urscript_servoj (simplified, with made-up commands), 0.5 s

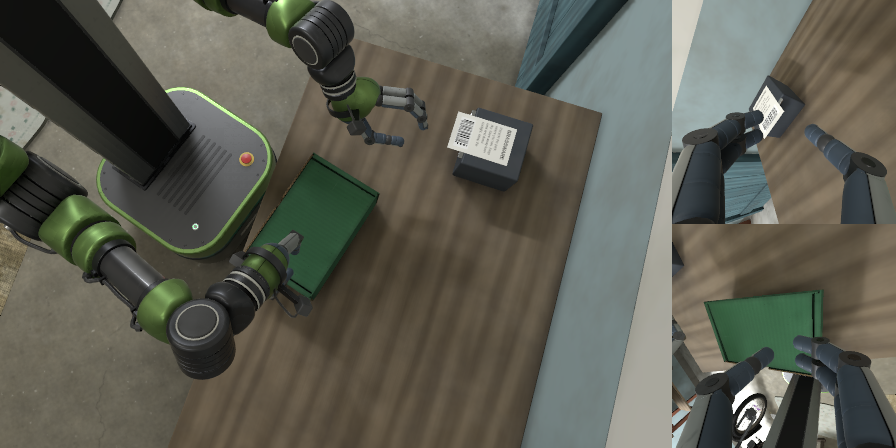R joints 2 17 91 62 -101 105, 565 -90 149, 0 35 -94, 2 -94 -35, 21, tips 0 -20 145, 12 18 146, -12 19 147. L joints -3 -3 110 8 -79 38, 602 220 127, 83 26 -49, -28 -56 -78, 45, tips 0 32 145, 12 -30 147, -12 -30 146. Torso joints 664. Base. Camera 695 -127 929, -12 16 -98, 82 57 -1
right: servoj([0.0268, 0.3054, 1.5963, 1.0876, -1.7683, 1.8342])
right: rq_move(212)
right: set_thumb([0.000, -0.020, 0.145])
right: set_index([0.012, 0.018, 0.146])
right: set_middle([-0.012, 0.019, 0.147])
left: servoj([-0.0523, -0.0598, 1.9241, 0.1415, -1.3745, 0.6682])
left: rq_move(164)
left: set_thumb([0.000, 0.032, 0.145])
left: set_index([0.012, -0.030, 0.147])
left: set_middle([-0.012, -0.030, 0.146])
set_torso([0.664])
set_base([0.000, 0.000, 0.0000])

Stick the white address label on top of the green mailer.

right: rq_move(211)
right: set_thumb([0.000, -0.019, 0.146])
right: set_index([0.012, 0.019, 0.146])
left: servoj([-0.0091, -0.1005, 1.8648, -0.0940, -1.2680, 0.3505])
left: set_index([0.012, -0.030, 0.146])
set_base([0.000, 0.000, 0.0002])
